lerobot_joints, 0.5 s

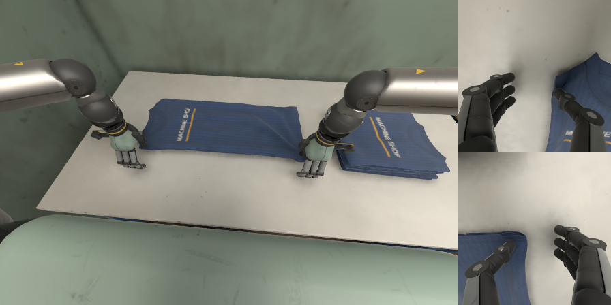R joints 112 49 -122 126 -69 2 -17, 427 -238 829, 1 1 -100, -100 0 -1, 66, tips 0 -43 145, 23 41 147, 0 41 146, -23 41 147. L joints 113 70 -121 124 -78 1 -38, 409 359 830, 1 1 -100, 100 0 1, 66, tips 0 43 145, 23 -41 147, 0 -41 147, -23 -41 146. Torso joints 643. Base. Head 5 58. Camera 123 6 1355, 52 5 -85, 9 -100 0
{"right_j1.pos": 112.2, "right_j2.pos": 49.1, "right_j3.pos": -121.9, "right_j4.pos": 125.8, "right_j5.pos": -69.1, "right_j6.pos": 2.5, "right_j7.pos": -16.7, "right_grip.pos": 52, "right_thumb_x.pos": 0.0, "right_thumb_y.pos": -42.8, "right_thumb_z.pos": 145.2, "right_index_x.pos": 23.0, "right_index_y.pos": 40.8, "right_index_z.pos": 146.8, "right_middle_x.pos": 0.0, "right_middle_y.pos": 40.9, "right_middle_z.pos": 146.5, "right_ring_x.pos": -23.0, "right_ring_y.pos": 41.0, "right_ring_z.pos": 146.7, "left_j1.pos": 113.2, "left_j2.pos": 69.8, "left_j3.pos": -121.2, "left_j4.pos": 124.1, "left_j5.pos": -78.1, "left_j6.pos": 0.6, "left_j7.pos": -37.9, "left_grip.pos": 52, "left_thumb_x.pos": 0.0, "left_thumb_y.pos": 42.7, "left_thumb_z.pos": 145.1, "left_index_x.pos": 23.0, "left_index_y.pos": -41.0, "left_index_z.pos": 146.7, "left_middle_x.pos": 0.0, "left_middle_y.pos": -41.2, "left_middle_z.pos": 146.6, "left_ring_x.pos": -23.0, "left_ring_y.pos": -41.0, "left_ring_z.pos": 146.5, "t1.pos": 643.3, "forward.pos": 0.0, "left.pos": 0.0, "turn_left.pos": 0.0, "pan.pos": 5.0, "tilt.pos": 58.1}

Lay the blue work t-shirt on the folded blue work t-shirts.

{"right_j1.pos": 115.2, "right_j2.pos": 50.7, "right_j3.pos": -120.1, "right_j4.pos": 129.5, "right_j5.pos": -71.8, "right_j6.pos": 5.1, "right_j7.pos": -14.3, "right_grip.pos": 53, "right_thumb_x.pos": 0.0, "right_thumb_y.pos": -43.7, "right_thumb_z.pos": 145.2, "right_index_x.pos": 23.0, "right_index_y.pos": 41.0, "right_index_z.pos": 146.8, "right_middle_x.pos": 0.0, "right_middle_y.pos": 41.7, "right_middle_z.pos": 146.7, "right_ring_x.pos": -23.0, "right_ring_y.pos": 41.6, "right_ring_z.pos": 146.5, "left_j1.pos": 116.1, "left_j2.pos": 72.1, "left_j3.pos": -119.1, "left_j4.pos": 127.6, "left_j5.pos": -82.2, "left_j6.pos": 3.0, "left_j7.pos": -36.4, "left_grip.pos": 53, "left_thumb_x.pos": 0.0, "left_thumb_y.pos": 43.2, "left_thumb_z.pos": 145.1, "left_index_x.pos": 23.0, "left_index_y.pos": -41.4, "left_index_z.pos": 146.6, "left_middle_x.pos": 0.0, "left_middle_y.pos": -41.6, "left_middle_z.pos": 146.5, "left_ring_x.pos": -23.0, "left_ring_y.pos": -41.1, "left_ring_z.pos": 146.4, "t1.pos": 643.3, "forward.pos": 0.1, "left.pos": 0.0, "turn_left.pos": 0.0, "pan.pos": 4.9, "tilt.pos": 58.1}
